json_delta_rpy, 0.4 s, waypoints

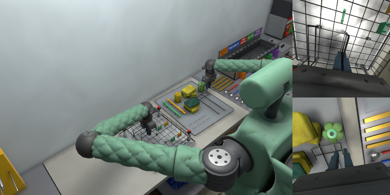R 780 -536 877, 1 1 -100, -4 -100 -1, 16. L 698 110 901, -5 0 -100, -100 -1 5, 3. Base. Camera -216 740 2171, 62 -43 -66, -61 -79 -6

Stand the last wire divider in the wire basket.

{"right": {"position": {"x": -2.8, "y": -0.4, "z": -8.0}, "rotation": {"roll": -0.5, "pitch": 0.0, "yaw": 0.0}}, "left": {"position": {"x": -1.6, "y": 1.2, "z": 2.0}, "rotation": {"roll": -0.1, "pitch": -0.1, "yaw": 0.0}, "grip": 0.00}, "base": {"forward": 0.1, "left": 0.1, "turn_left": 0.1}}
